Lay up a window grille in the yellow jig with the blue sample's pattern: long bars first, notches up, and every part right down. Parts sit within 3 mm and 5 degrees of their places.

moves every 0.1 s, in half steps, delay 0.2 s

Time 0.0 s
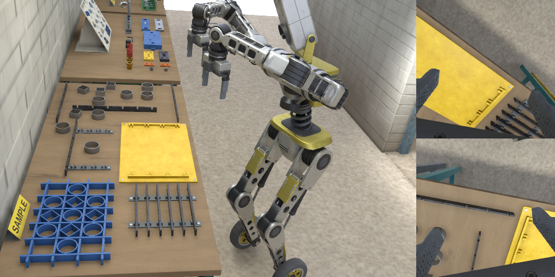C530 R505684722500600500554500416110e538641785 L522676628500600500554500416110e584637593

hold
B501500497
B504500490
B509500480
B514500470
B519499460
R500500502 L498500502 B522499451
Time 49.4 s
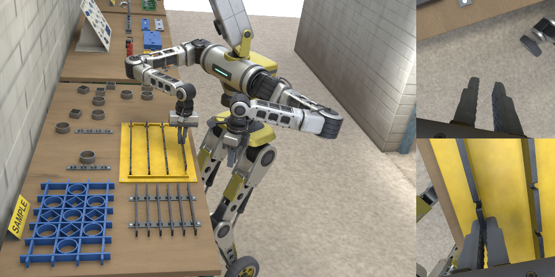C530 R497737633500600500401500486006e444682683 L540712565500600500537500593018e612667565

R500506502496500498500
R500512502494498497500
R500516502
R502516502498500500500
R500512504
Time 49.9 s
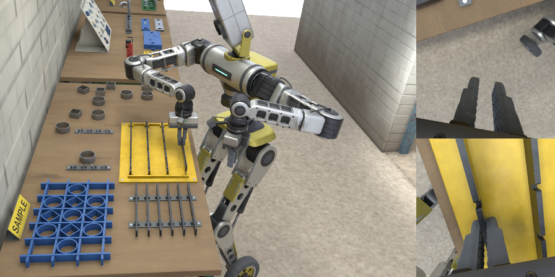C530 R497740634501600497401501485006e443683684 L540712565500600500537500593018e612667565

R498508504
R500506504504500500500
R500508502506500501500
R500508502
R500508502504500500500
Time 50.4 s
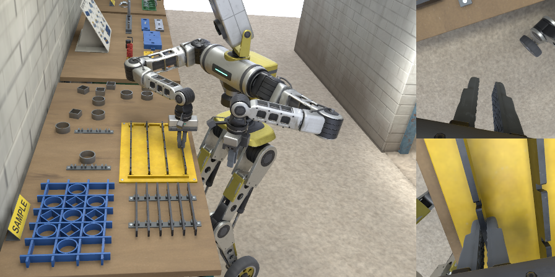C530 R497743634501600498401501486006e444685684 L540712565500600500537500593018e612667565

hold
R500502502
hold
hold
R500498500500500500500
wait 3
R500500500500500500512 L485502492498506500506
R500498500 L465506484498514500500
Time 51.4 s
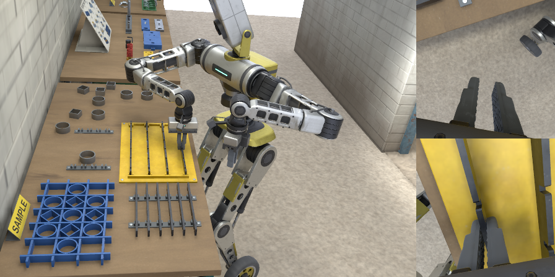C530 R497744634501600500401501486006e444686684 L540712565500600500537500593018e612667565

R500484502 L440512474496524500500
R500466502 L423516466494532499500
R498448504 L413516463494536499500
R493436507500500500489 L411516461494536497500
R478434524 L409516461494536497500e407478485
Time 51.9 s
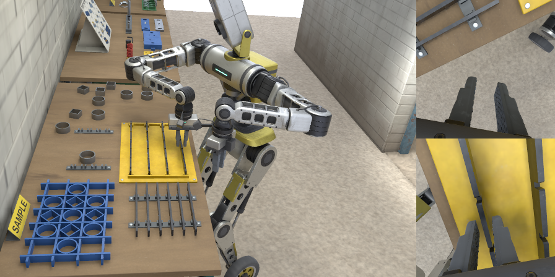C530 R497738634501600500401501486018e443682684 L524715558501600496558502582024e596662559

R462442542 L409516461494536499500
R444460559 L409514461494536499500
R435474570 L411516461494536497500
R430482575 L409516461492536495500
R428482577 L409516461492536495500
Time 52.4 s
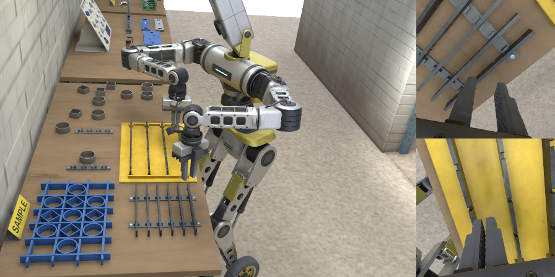C530 R485725646501600499401501486004e436675700 L500720547502600492581504558024e571659557

R428482579 L410516459494538497500
R428482577 L412518459494538495500
R430484577 L412516459494536495500
R428484577502500502500 L415514461494534495500
R428482577 L433512469494526495500
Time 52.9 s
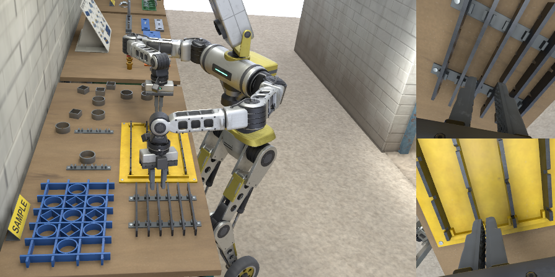C530 R466720667501600499401501486004e435673732 L476724537503599486596501528024e544663564

R428482577 L454508479496518498500
R428482577 L477504490498510500500
R430482577 L494500495
R430482575
R432484574
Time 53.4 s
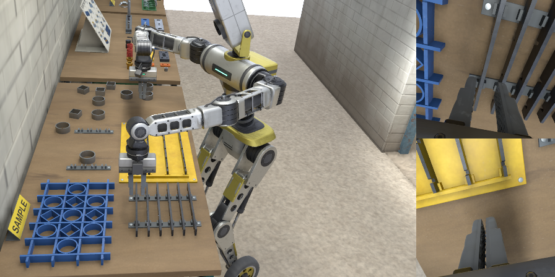C530 R447715688500600499401500486004e446672759 L466726533503599483599500513024e529668573

R446488559
R464492539
R482496518
hold
hold
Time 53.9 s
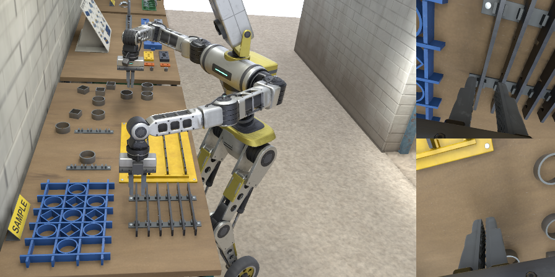C530 R435712701500600500401500486004e454671770 L466726532502599483599500514024e530668572

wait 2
L500512504
L497528508
L497548512
L496560516498500500500
L499562512
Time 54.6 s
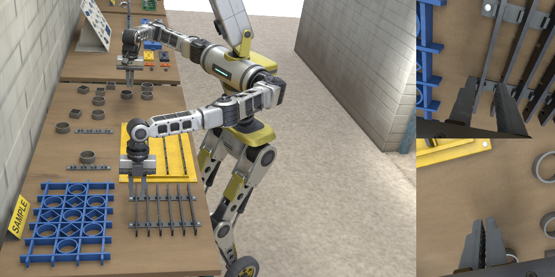C530 R435712701500600500401500486004e454671770 L466730533502599483599500514024e530670572

L500556504
L500542502
L500526500
L500512500
hold
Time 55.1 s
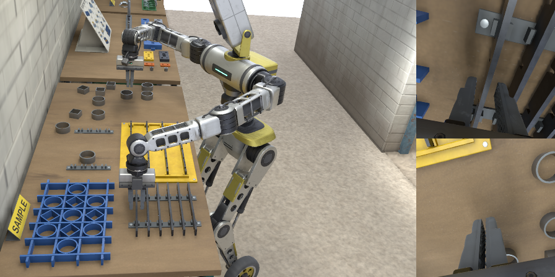C530 R435712701500600500401500486004e454671770 L465744535503598482599500514024e529676573

hold
L500498500500500500476
hold
hold
hold
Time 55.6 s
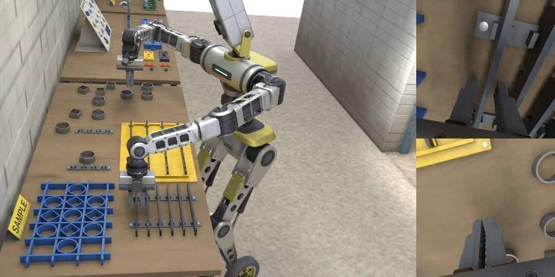C530 R435712701500600500401500486004e454671770 L465745536503598482599500514005e529677573

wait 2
L500482500
L500462500
L500442502
L499434510502504500500
L499436532502516500500
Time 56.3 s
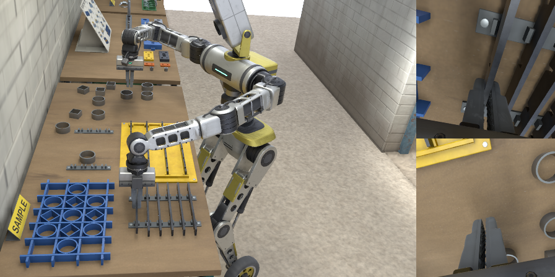C530 R435712701500600500401500486004e454671770 L466738535503598482599500514006e530673572

L500446558502526498500
L499468586502530498500e532466483
L500488602504532498500e523474488
L501498613504536498500e513480493
L499498614504536498500
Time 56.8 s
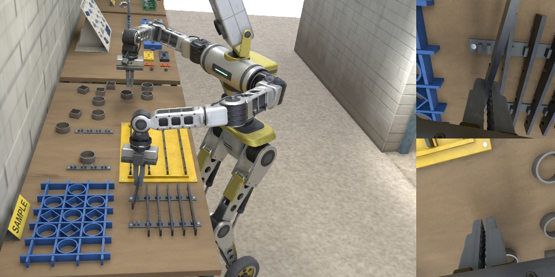C530 R435712701500600500401500486004e454671770 L465728553500599484600499492006e537664568

L500498617504536500500
L498500616504538500500
L499498614504538500500
L498498616502536500500
L500498617502536500500
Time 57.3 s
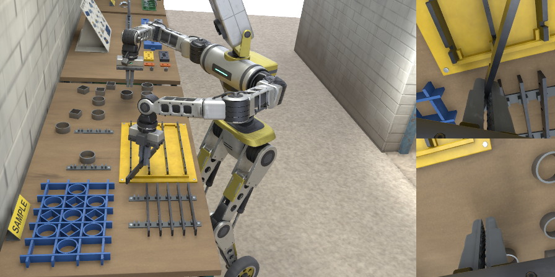C530 R435712701500600500401500486004e454671770 L466728583495599488591500458006e536661568

L500500617502536500500
L499498614502536500500
L499498614500536500500
L501498615500538500500e456492542
L501498615500538502500e455492546
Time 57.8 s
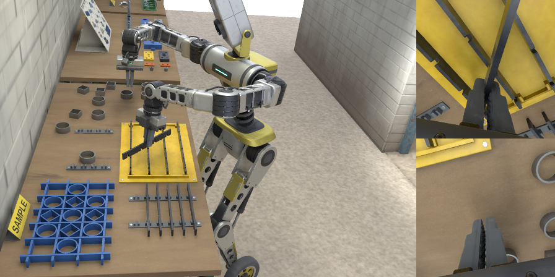C530 R435712701500600500401500486004e454671770 L466727614491599491572500431006e527661576

L501498615502536502500e455496550
L499498614502536502500
L501500615500536502500
L501498615498536504500
L501498615498536504500
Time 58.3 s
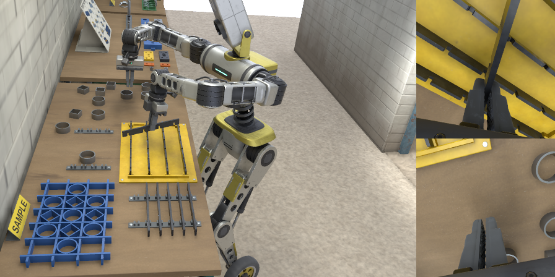C530 R435712701500600500401500486004e454671770 L466728645487599494545501410006e515660590

L499498608500534504500
L499508586500530502500
L500518562500524502500
L501530532500514502500
L501534512500506502500
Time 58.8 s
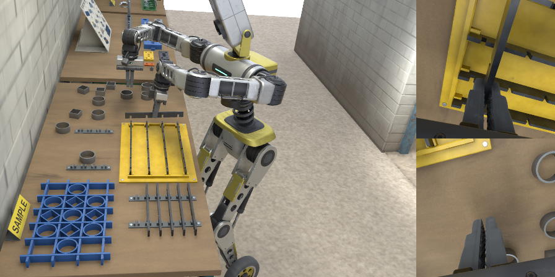C530 R435712701500600500401500486004e454671770 L466730670483599497517500401006e506662607

L500522500500502500500
hold
L500498500
hold
L500500500
L500506500
L500514500498500502500
